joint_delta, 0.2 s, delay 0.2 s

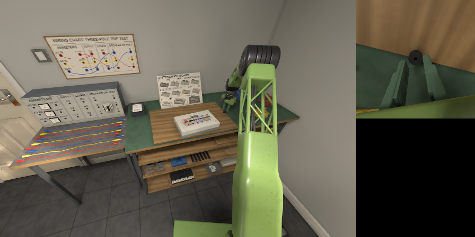R joints 10 51 80 0 50 -148, 988 -165 40, 0 0 -100, 67 75 0, 27. Torso joints 581. Base. Head 3 38. Camera 26 200 694, 78 4 -62, 6 -100 0

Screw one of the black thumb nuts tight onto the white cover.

R500502501500497500512 B500500500
